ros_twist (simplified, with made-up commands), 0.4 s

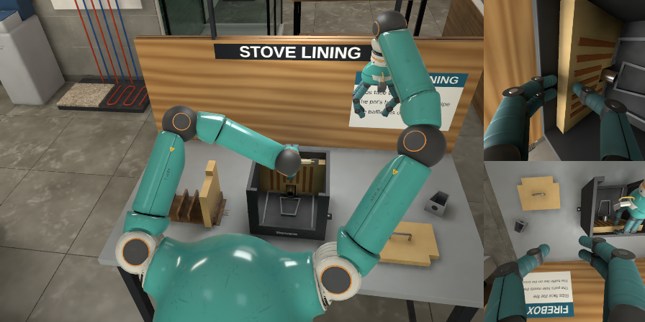R 477 -322 416, 0 0 -100, 0 100 0, 44, tips 0 -31 146, 12 30 146, -12 30 146. L 508 -102 187, 75 0 -66, -66 -1 -75, 23, tips 0 21 146, 12 -19 146, -12 -19 146. Base. Camera -442 -158 1038, 73 17 -66, 17 -98 -7

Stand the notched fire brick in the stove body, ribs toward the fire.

right_twist: {linear: {x: 0.000, y: 0.000, z: 0.000}, angular: {x: 0.00, y: 0.00, z: 0.00}}
right_gripper: {position: 0.044}
right_thumb: {thumb_x: 0.000, thumb_y: 0.000, thumb_z: 0.000}
right_index: {index_x: 0.000, index_y: 0.000, index_z: 0.000}
right_middle: {middle_x: 0.000, middle_y: 0.000, middle_z: 0.000}
left_twist: {linear: {x: -0.012, y: 0.002, z: 0.038}, angular: {x: -0.01, y: 0.20, z: 0.00}}
left_gripper: {position: 0.023}
left_thumb: {thumb_x: 0.000, thumb_y: -0.003, thumb_z: -0.001}
left_index: {index_x: 0.000, index_y: 0.000, index_z: 0.000}
left_middle: {middle_x: 0.000, middle_y: 0.000, middle_z: 0.000}
cmd_vel: {linear: {x: 0.000, y: 0.000}, angular: {z: 0.000}}
